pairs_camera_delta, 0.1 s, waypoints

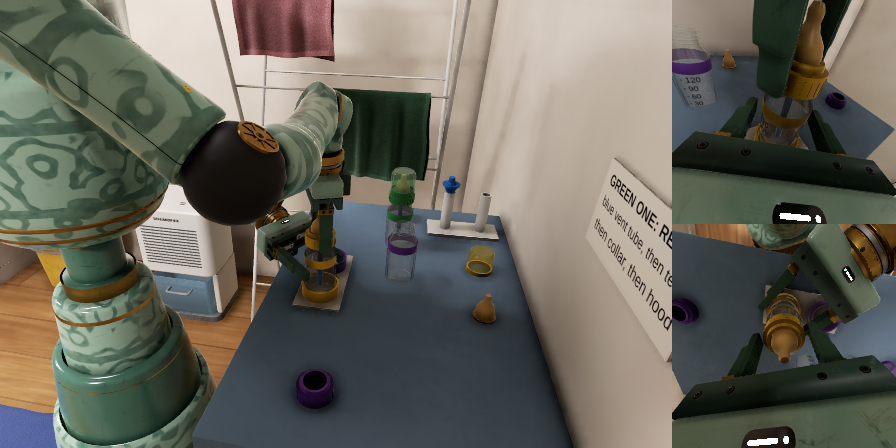R -25 18 738, -2 87 48, -21 -48 85, 63. L -27 72 767, 68 54 -51, -72 33 -61, 72. Base. Camera 502, 2 -88 -48

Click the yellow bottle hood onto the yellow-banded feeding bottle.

R: position x=+0 y=-4 z=-2 rotation rx=+0.1 ry=+0.0 rz=+0.0 | L: position x=+0 y=+0 z=+0 rotation rx=+0.1 ry=-0.8 rz=-0.5 | base forward=+0 left=+0 turn_left=+0.0
